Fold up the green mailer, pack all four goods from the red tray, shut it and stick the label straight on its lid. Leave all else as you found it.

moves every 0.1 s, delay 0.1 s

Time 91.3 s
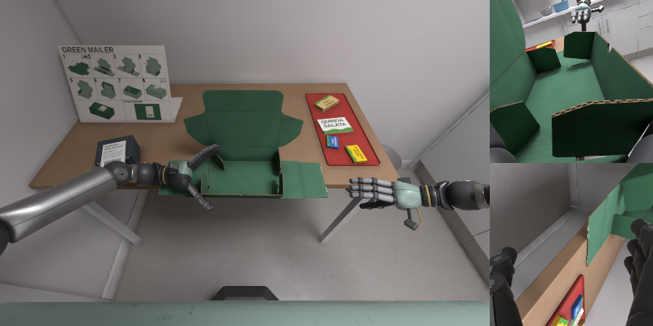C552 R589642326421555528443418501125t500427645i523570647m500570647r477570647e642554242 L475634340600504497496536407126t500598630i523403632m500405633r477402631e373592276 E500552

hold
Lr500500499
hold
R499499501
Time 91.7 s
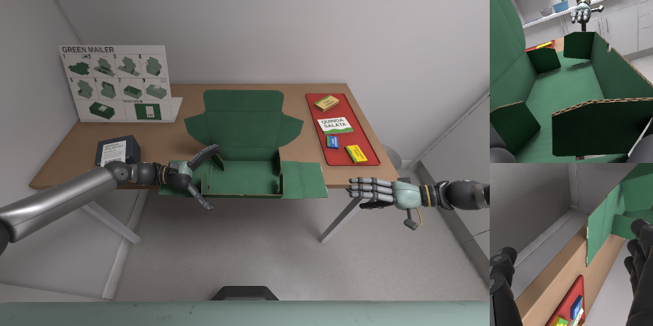C552 R589642326421555528443418501125t500427645i523570647m500570647r477570647e642554242 L475634341600505497496536407126t500598630i523403632m500405633r477404633e373592277 E500552

Lr500498499
Lr500498498
hold
Lr500499499
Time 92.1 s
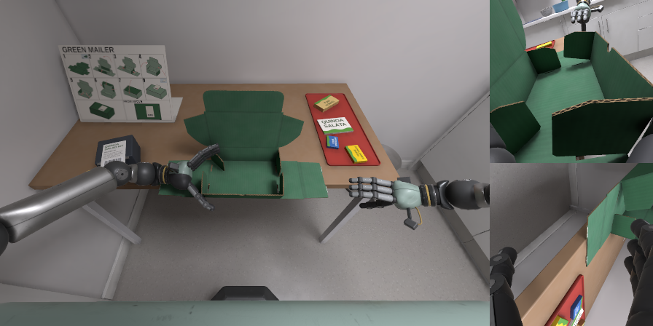C552 R589642327421555528443418501125t500427645i523570647m500570647r477570647e642554242 L475634340600504497496536407126t500598630i523403632m500405633r477404633e373592277 E500552

hold
R498503500500500501500
R495519501500501507500 L496510500
R492536502501501512500 L496512500
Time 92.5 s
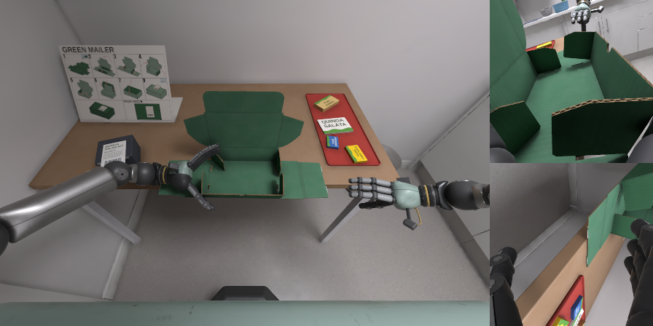C552 R588645327419552528446416501125t500428645i523570647m500570647r477570647e642555245 L475634341600504497496536407126t500598630i523403632m500405633r477403632e373592277 E500552

R492543502501500513500 L496513501
R491542502500500513500 L495514500
R484537502500500513500 L495514500
R477533501501500514500
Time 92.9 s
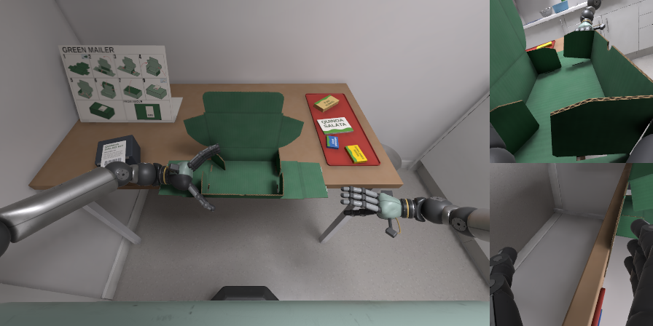C552 R583663328410535527464407501125t500428645i523570647m500570647r477570647e636569262 L475635341600504497496538408126t500598630i523403632m500405633r477403632e373592277 E500552

R471528500501501514500
R466525499500501514500
R464517500500501511500
R465507501500501507500
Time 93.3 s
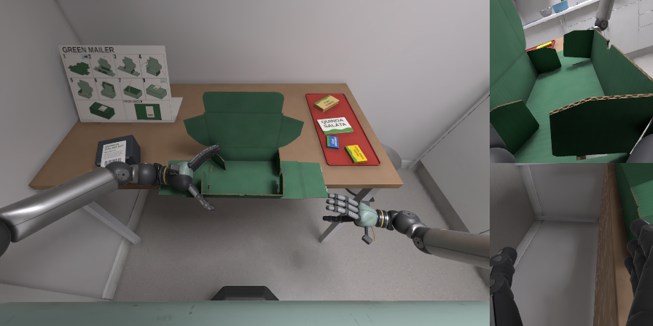C552 R570673328405516528483401500125t500428645i523570647m500570647r477570647e626591264 L475635341600504497495538408126t500598630i523403632m500405633r477403632e373592277 E500552

R467501501500501505500
R466500501500500504500
R476500500 Lr500501500
R490499501500500501500
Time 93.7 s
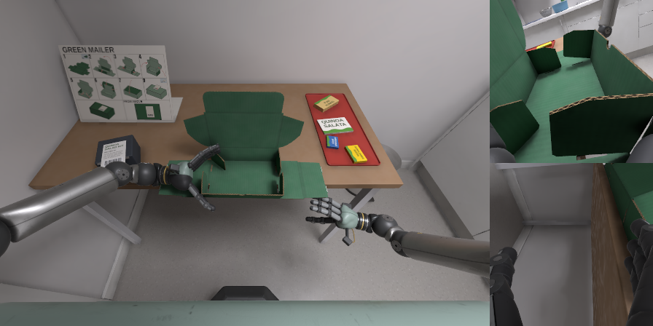C552 R557673329405510528489401500125t500428645i523570647m500570647r477570647e624595266 L475635341600504497495538408126t500598630i523403632m500405633r477403632e374592277 E500552

hold
hold
R499486500
R498473500500500499500t500501500i500499500r500498500
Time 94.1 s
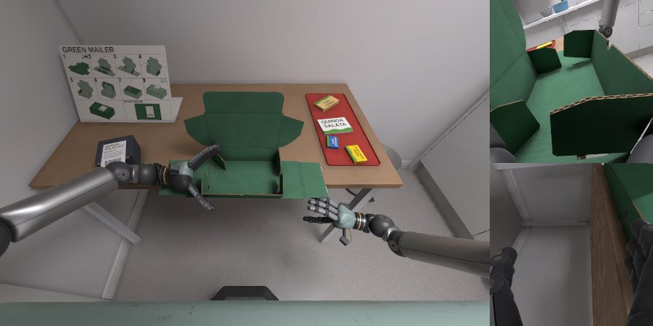C552 R557671329405510528490400500125t500427645i523570647m500570647r477570647e625593265 L475635341600504497496538408126t500598630i523403632m500405633r477404632e374592277 E500552

R499470501500500496500t500504500i500496500m500496500r500496500
R499474500500500493500t500507502i500497501m500497501r500497501e517462502
R499475500500500492500t500519504i500491502m500492502r500491502
R499477500500500492500t500524504i500489503m500490502r500488503
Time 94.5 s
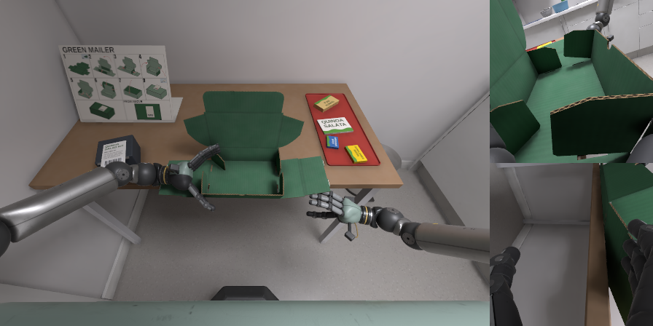C552 R557659329406518529482402500111t500435647i523566648m500564649r477565648e633577265 L475635341600504497496538408126t500598630i523403632m500405633r477404632e374592277 E500552

R499480500500500493500t500531502i500484503m500486502r500484503
R498483501500499494500t500526499i500487501m500489501r500487501
R497486501500499495500t500519498i500489500m500492500r500490500
R497487500499500495500t500512497i500492499m500493499r500493499
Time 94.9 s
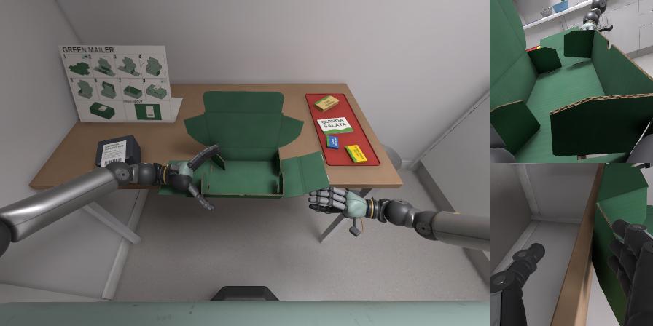C552 R556652329408526528473404500066t500465649i523549650m500549650r477547650e636568262 L475635341600504497496538408126t500598630i523403632m500405633r477404632e374593277 E500552

R497487500499500495500t500511495i500491498m500492498r500492498
R497487501500500495500t500513493i500484496m500485496r500485496
R497487501500500495500t500487498i500497497m500497497r500498497
R497486501500500494500t500489500i500495499m500495499r500497498 Lr500499499
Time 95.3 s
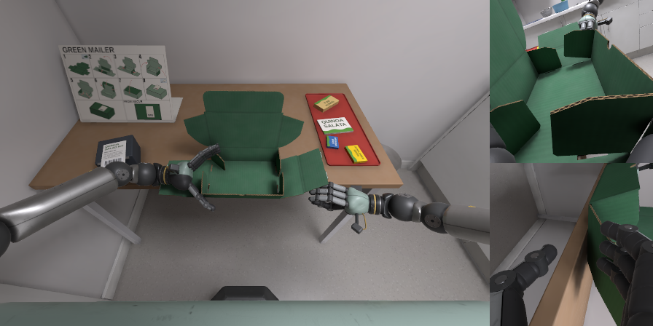C552 R556647329410533529466406501044t500474644i523536647m500536647r477533647e639563258 L475635341600504497496538408126t500598630i523403632m500405633r477404632e374592277 E500552

R496486501500499494500t500486501i500502500m500502500r500504499
R496486500500499495500t500497500i500497500m500497500r500500499
R495487500499499495500t500496500i500502500m500502500r500505500
R495487501499499495500t500499500i500501500m500500499
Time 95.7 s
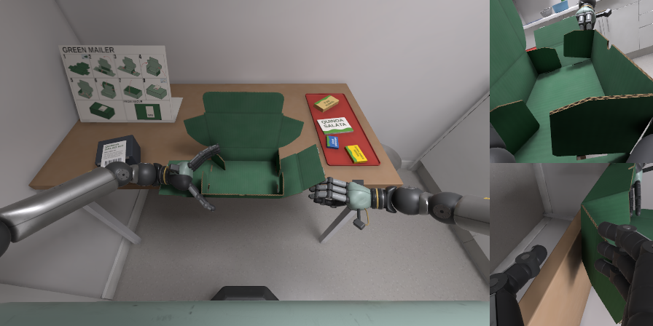C552 R554641329413540528459409501056t500463645i523536647m500536647r477534645e640559254 L475635341600504497496538408126t500598630i523403632m500405633r477403632e374593277 E500552

R494486501499498495500t500499500i500501500
R494486501499498494500t500502500i500498500m500498500r500500501
R494486501499498494500t500501500i500499500m500499500r500500501
R493485501499498495500t500508499i500496499m500496500r500496500
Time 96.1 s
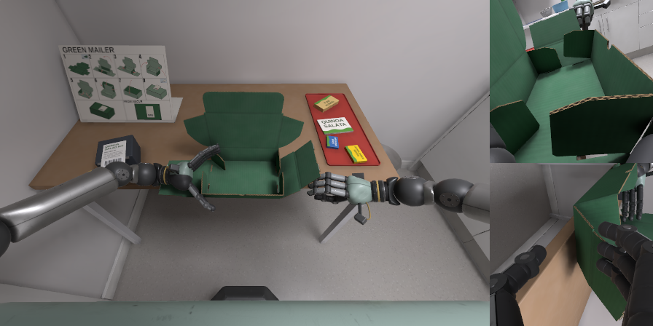C552 R553636329416547525451413501055t500463645i523536647m500536646r477535646e641556252 L475635341600504497496538408126t500598630i523403632m500405633r477403632e374593277 E500552

R492485501499498495500t500519496i500490499m500490499r500491499 Lr500501500
R490484501498498494500t500523494i500487498m500488498r500489498
R489484501498498494500t500529490i500483497m500483497r500484497
R489486501498497494500t500524491i500484497m500484497r500485497
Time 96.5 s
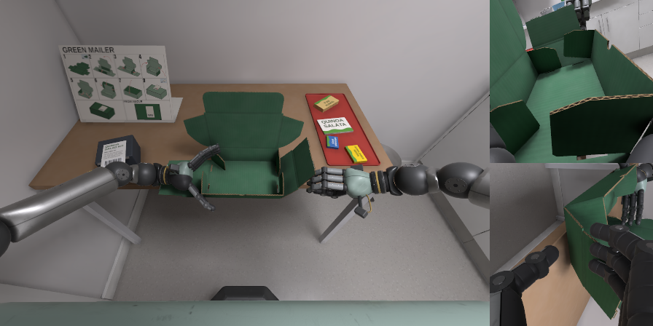C552 R549629329419554522444417501021t500484640i523524645m500524645r477522644e641554252 L475635341600504497496538408126t500598630i523403632m500405633r477404632e374592277 E500552

R500495501498497494500t500514496
R513506501498497493500t500483508i500505503m500505503r500507504
R521514503498497493500r500513505
R523518505498497493500r500514505e499498509 Lr500499499
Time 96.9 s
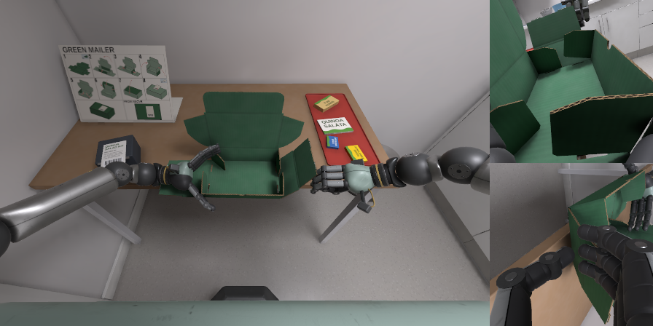C552 R554631329424563517437423501017t500485642i523520646m500520646r477520646e640554254 L475635341600504497496538408126t500598630i523403632m500405633r477404632e374593277 E500552

R522520510497498493500r500509503e496497514
R516517515497498494500i500501500r500505501e494498520
R508510521498498497500e493499524
R499501524498498500500t500498500i500501500m500501500
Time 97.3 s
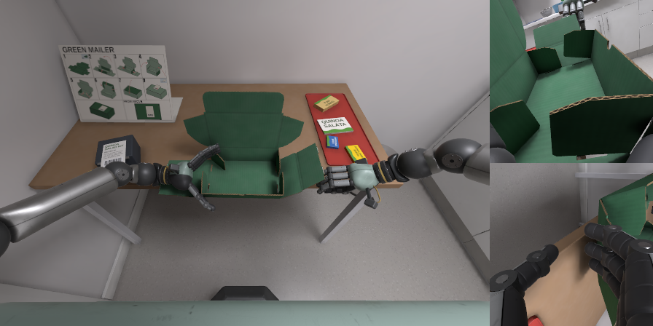C552 R561637335428568512431427501029t500476645i523523647m500523647r477528648e638553262 L475635341600504497496538408126t500598630i523403632m500405633r477403632e373592277 E500552

R489490519499499504500t500497500i500502500m500502500r500501499
R481481510500500506500m500502500
R476477503501500506500r500500498
R476477501501500505500
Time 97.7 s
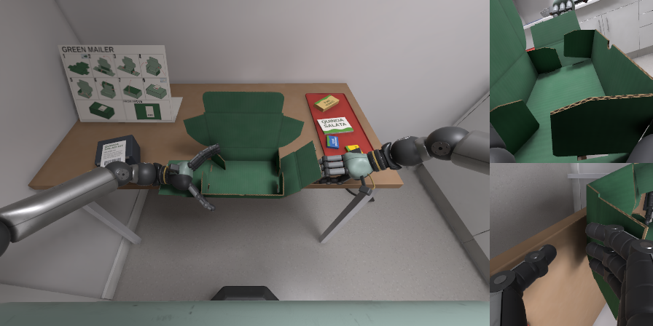C552 R555631340423563511437422501033t500473645i523525647m500525647r477527647e637552267 L475635341600504497496538408126t500598630i523403632m500405633r477403632e373592277 E500552

R485487501r500500499
R494495501
Rr500499500
Ri500501500r500498500
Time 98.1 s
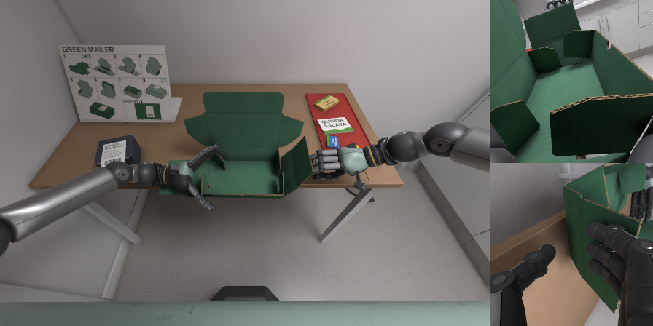C552 R551627340422561511439421501034t500473645i523524646m500525647r477527646e637552267 L475635341600504497496538408126t500598630i523403632m500405633r477403632e374592277 E500552

hold
hold
L495508500
Ri500502500 L495504500
L495501500
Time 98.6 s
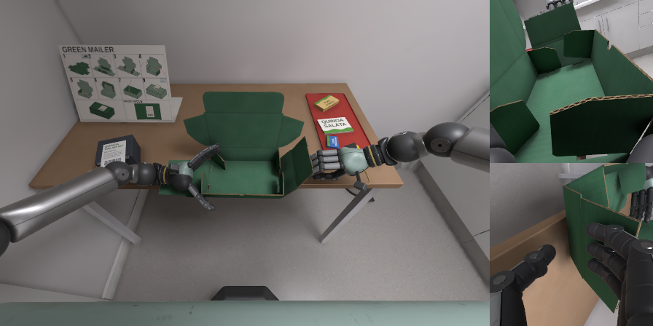C552 R551627340422561511439421501034t500473645i523524646m500525647r477525646e637552266 L475635341600505497496537407126t500598630i523403632m500405633r477404632e373592276 E500552

L495499500
Ri500502501
L497502499
hold
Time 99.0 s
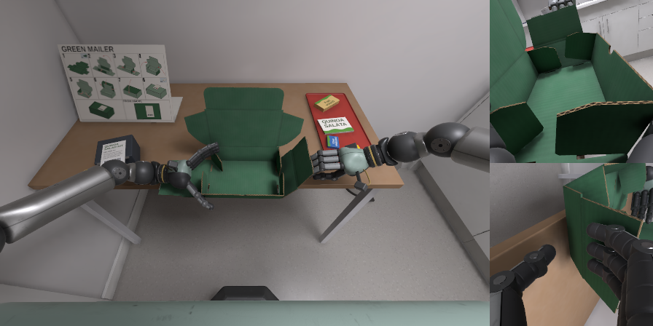C552 R551627340422561511439421501034t500473645i523525647m500525647r477525646e637552266 L474633340600505498496533406126t500598630i523403632m500405633r477404633e373592275 E500552

Ri500501500 L498504499
R498498500
R493494499
R487489499500500499500i500501500
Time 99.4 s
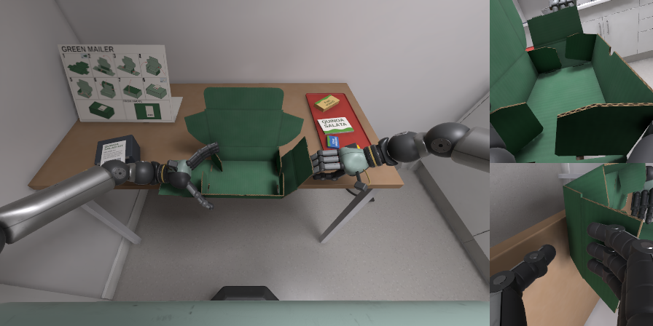C552 R551627340422561511439421501034t500473645i523525647m500525647r477525646e637552266 L474633340600504498496533406126t500598630i523403632m500405633r477404633e373592275 E500552

R483486499500500498500
R482486499499500498500i500501500 Lr500498499
R483488500
R484489500500500499500
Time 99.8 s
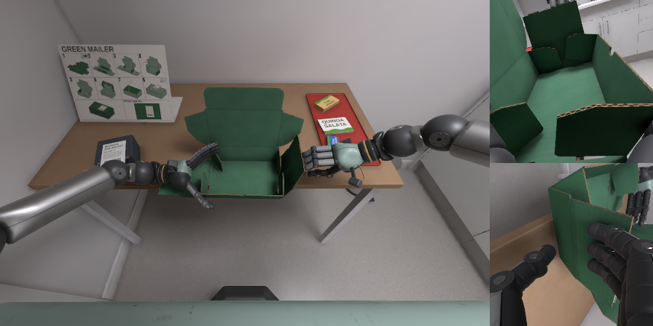C552 R544621340423563510437423501034t500473645i523525647m500525647r477525646e636550268 L474633340600504498496533406126t500598630i523403632m500405633r477403632e373592275 E500552

R489493500
R496497499500500499500 Lr500501500
hold
Lr500501501
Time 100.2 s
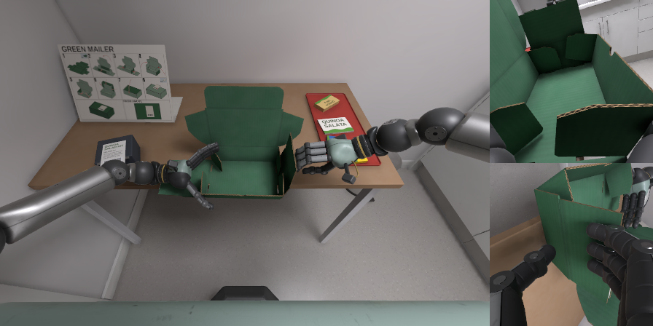C552 R541619340424564511436423501034t500473645i523525646m500525647r477525646e636550269 L474633340600504498496533406126t500598630i523403632m500405633r477403632e373592275 E500552

hold
Lt500499500
hold
R500501499 Lr500502501
hold
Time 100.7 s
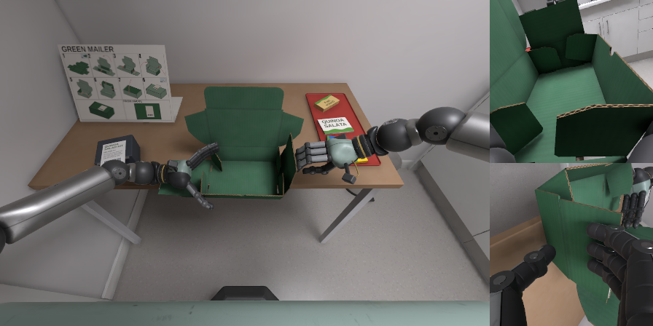C552 R541619340424564511436423501034t500473645i523525646m500525647r477525646e636550269 L474633340600504498496533406126t500597630i523403632m500405633r477402632e373592275 E500552

R499500499 Lt500501500r500502501
Lr500502501
hold
L498505499t500498501i500503501m500504502r500504502
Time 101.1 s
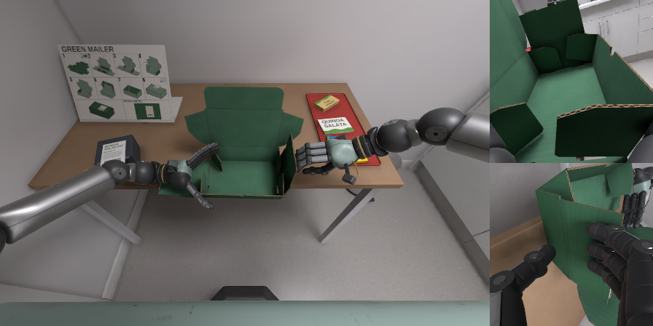C552 R541619339424564511436423501034t500473645i523525646m500525647r477525646e636550269 L474633340600504498496533406126t500598629i523403632m500405633r477404632e373592275 E500552

R497499500 L498506499i500507504m500507505r500507504
R495499500 L499507499i500510506m500510507r500510506
R494499500 L499508499i500511507m500511508r500511508
R494499500e499497505 L498508499t500501500i500511508m500512508r500512509
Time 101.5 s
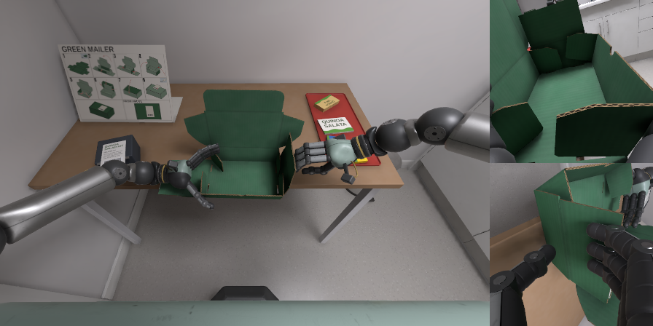C552 R540619340424564511436423501034t500473645i523525646m500525647r477525646e635550270 L475633341600504498496533406126t500596630i523411637m500412638r477409635e373592275 E500552

R494498500e499496505 L499509499i500511507m500512507r500513509
R495498500i500502501 L499510499i500511507m500512505r500517510
R495499500499499500500i500502501 L499511498i500511504m500512503r500520509
R495499500 L500512497t500499500i500511502m500510501r500520508
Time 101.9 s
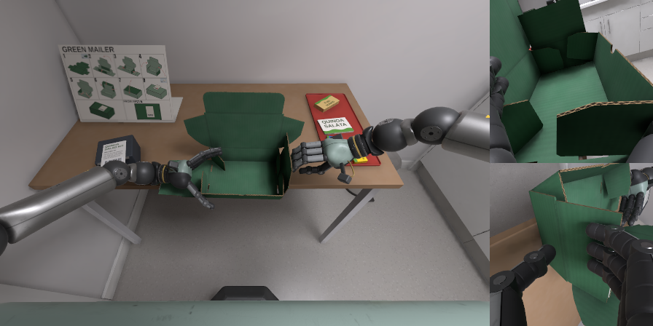C552 R538619340424564510436423501034t500473645i523524646m500525647r477525646e635549272 L474634341600504498497535406126t500598630i523424645m500427646r477411639e373592276 E500552

R494499500 L500513497i500507501m500505500
R494499500i500503501 L500514497i500505500m500502500r500515508
R495499500 L500514497m500501500r500513508
R496499500 L500514496t500501500
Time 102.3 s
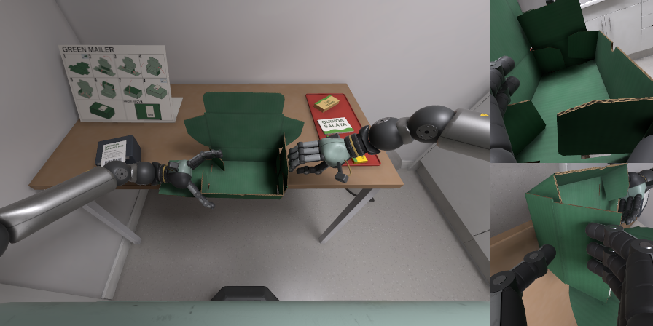C552 R536619340424564509436423501034t500473645i523524647m500525647r477525646e634549274 L475634342600504499497537407126t500597630i523434647m500434647r477412639e374593276 E500552

R497499500 Lt500501499r500519508
Ri500504501 L499513497r500522509
Lr500521509
Lr500516508
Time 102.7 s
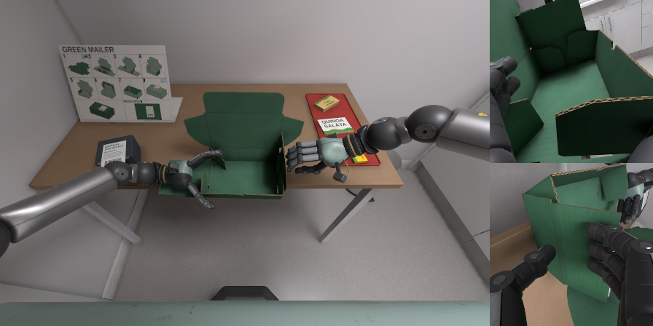C552 R535618340424564509436423501034t500473645i523524647m500525647r477525646e634549274 L475634342600504499497538408126t500598629i523435647m500435647r477413639e374593276 E500552

Lt500488510i500478492m500478492r500501500
Lt500486511
Ri500505500 Lt500502499i500505501m500505501r500509505
Lt500507494i500509505m500509505r500508505
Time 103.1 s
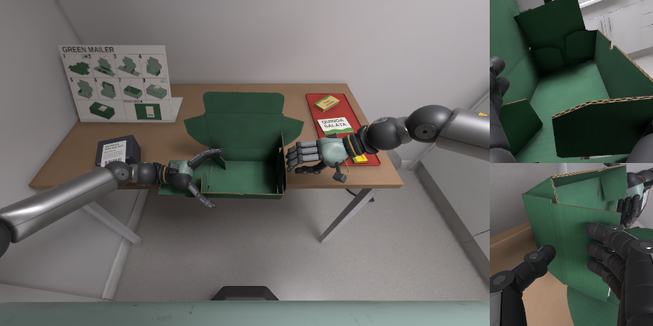C552 R535618340424564509436423501034t500473645i523525647m500525647r477525646e634549274 L475635341600504498496538408126t500591635i523417641m500418641r477408635e374593277 E500552

Li500508505m500508505
Li500503502m500503502
Ri500503501 Li500506501m500506501r500508505
Li500505500m500505500
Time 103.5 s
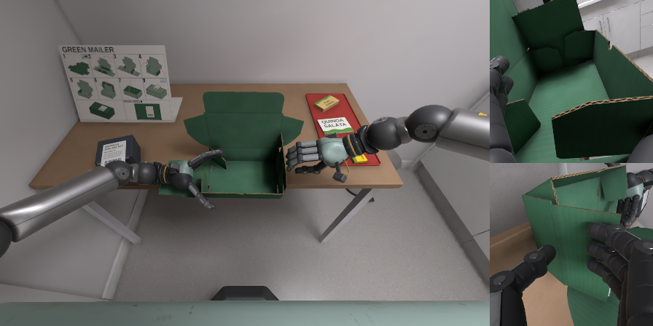C552 R535618340424564509436423501034t500473645i523526646m500525647r477525646e633549274 L475635342600504498496538408126t500599629i523429647m500429647r477407635e374593277 E500552

Ri500502501 Lt500501499i500504500m500504500
Lt500498501i500499500m500498500r500496497
Lt500488508i500506502m500505502r500502501
Ri500502501 Lt500476514i500514503m500514503r500509505
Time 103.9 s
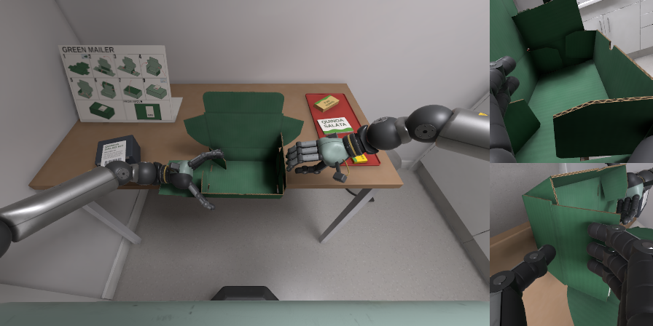C552 R535618340424564509436423501034t500473645i523526647m500525647r477525646e634549274 L475635341600504498496538407126t500598629i523433647m500432647r477404633e374593277 E500552

Lt500468515i500520503m500521503r500516509
Ri500501501 Lt500476511i500513502m500513502r500514508
Ri500501500 Lt500471511i500518497m500518497r500527513
Lt500476508i500514496m500514496r500527513
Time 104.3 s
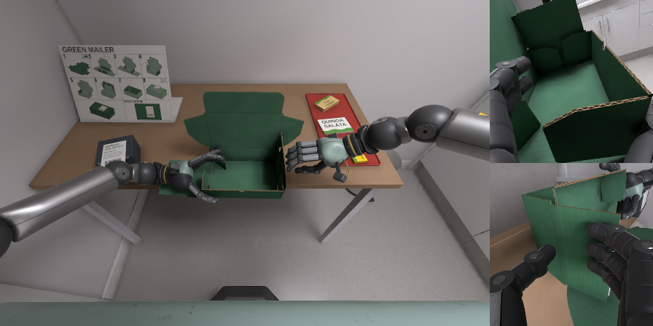C552 R535618340424564509436423501034t500473645i523526647m500525647r477525646e634549274 L475635341600504498496538408102t500571644i523451650m500451650r477408635e374593277 E500552

Lt500476507i500513496m500514496r500529514
Lt500475501i500514497m500514497r500535513
Lt500483499i500509498m500509498r500534511
Lt500492498i500504500m500504500r500531510
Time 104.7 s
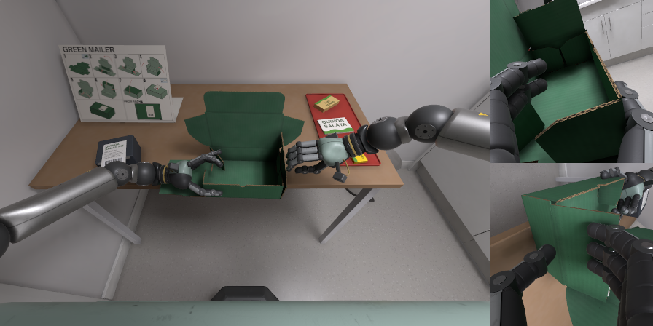C552 R535618340424564509436423501034t500473645i523525647m500525647r477525646e634549274 L475635342600504499497539408066t500553650i523470646m500470646r477414639e374593276 E500552

Lt500498497r500529508
Ri500501501 Lt500501498i500498501m500498501r500526508
Lt500502498i500498500m500497500r500524507
Lt500503499i500497500m500497500r500522507
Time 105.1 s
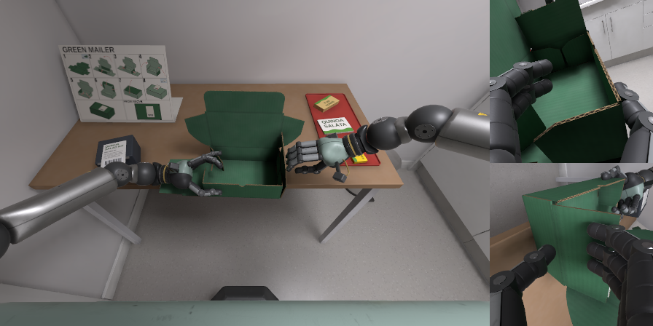C552 R535618340424564509436423501034t500473645i523526647m500525647r477525646e634549274 L475634342600504499498539408067t500556647i523471646m500471646r477419640e374593276 E500552

Lt500503500m500497501r500521507
R495502500i500500499 Lt500501500i500499501m500499501r500522507
R487505499500502500500i500500499 Lt500501499
R482510499
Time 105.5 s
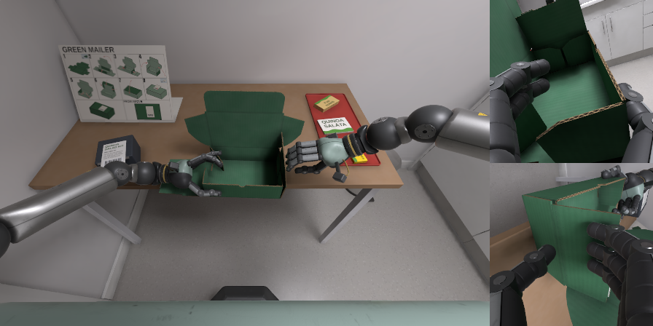C552 R533619340424564510436423502034t500473645i523525646m500525647r477525646e633550275 L475634342600504499498538408074t500559646i523468646m500468647r477419640e374593276 E500552

R482514499i500501501
R487512500i500502501 Lt500501500r500521507
R494507500i500501501 Lr500521506
R498503500i500500501
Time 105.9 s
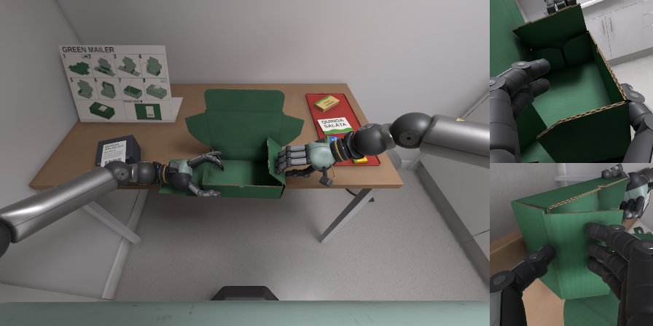C552 R528623340424564510436423503034t500473645i523526646m500525647r477525646e631552278 L475634342600504499498538408074t500560645i523468647m500468647r477420640e374593276 E500552

hold
Ri500499501
hold
R497505500i500498501
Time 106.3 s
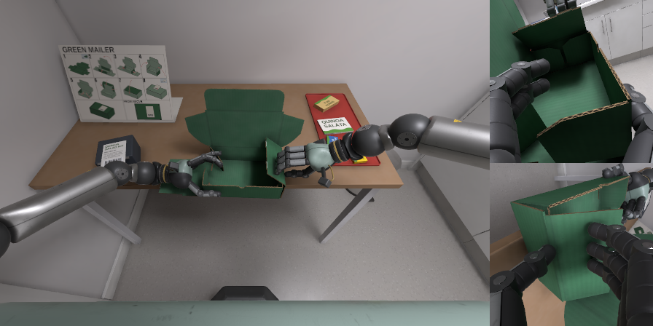C552 R528623340424564510436423503033t500473645i523526647m500525647r477525646e631552279 L475634342600504499497538408075t500561645i523468647m500468647r477420640e374593277 E500552

R495513499500500499500i500498500
R494517499500500495500
R493517498499500490500t500499501i500496499
R493514498499500486500t500498501m500501500r500501501
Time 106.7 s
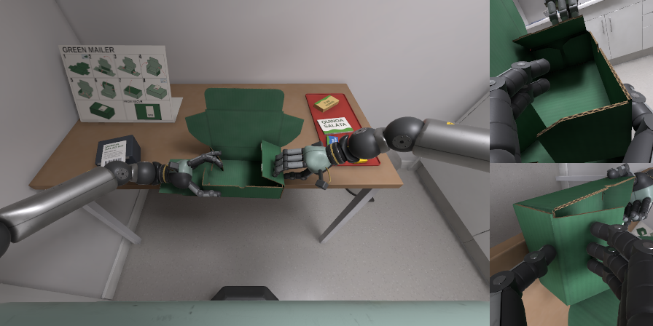C552 R526627340426567510433426503034t500473644i523530648m500526647r477525646e629552283 L475634342600504499497538408075t500561645i523468647m500468647r477419640e374593277 E500552

R494512498500500485500i500494499e485488521
R494511498500500484500i500494499
R495510498499500485500i500495499
R496508498499500488500i500495499
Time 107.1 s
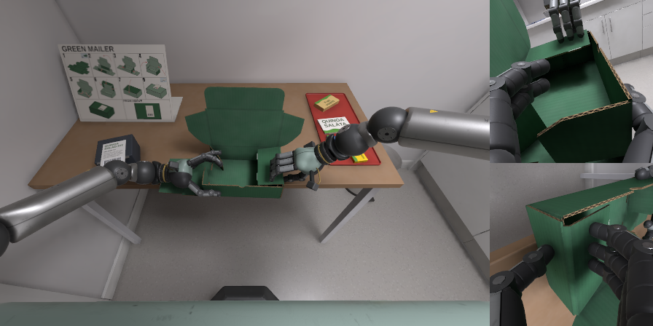C552 R524631339442581510419441504037t500471645i523526647m500526647r477526647e622546291 L475633342600504499497538408075t500561645i523468647m500468647r477419640e373592277 E500552

hold
Rt500501500
R499503499500500499500
Rt500502500i500497500
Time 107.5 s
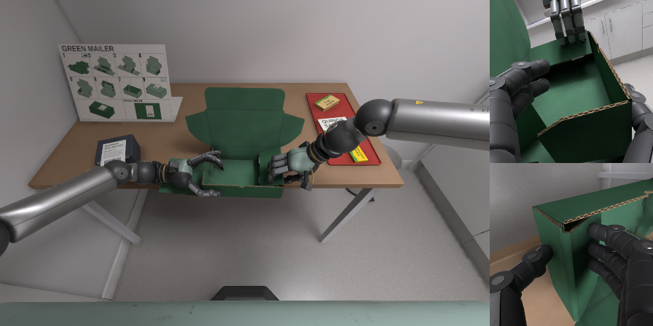C552 R524632339448585510415448504038t500471645i523525646m500526647r477526647e620545293 L475633342600504499497538408076t500561645i523468647m500468647r477420640e374592276 E500552

hold
Ri500498500
R498505499500499496500t500500499i500501500m500503500r500503499
R496510499499499490500t500499499i500502500
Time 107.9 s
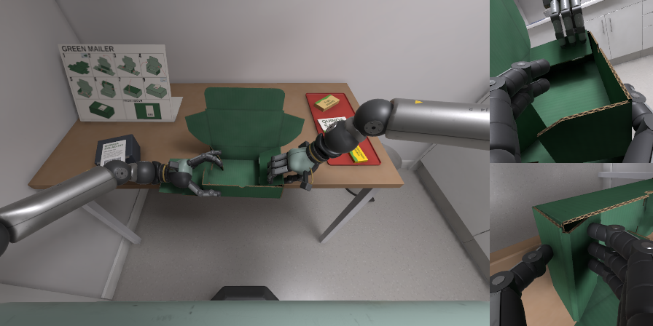C552 R524632339449585510414449504038t500471645i523525646m500526647r477526647e619545295 L475633342600504499497538408076t500561645i523468647m500468647r477420640e374592276 E500552

R495514499499500486500i500502500m500503500r500503500
R495514500500500485500t500499500i500502500m500503500r500502500
R495515500500500485500t500499500
R496517500500500485500
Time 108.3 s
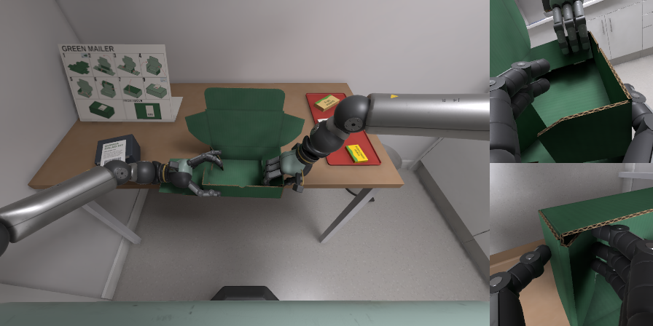C552 R522637339466594509406466504045t500468645i523530646m500531647r477530647e608542305 L475633342600504499497538408076t500561645i523468647m500468647r477420640e374592276 E500552

R497515500500500488500
Rm500499500
Rt500506499i500497500m500497499r500497500
Rt500512498i500495499m500494499r500495499
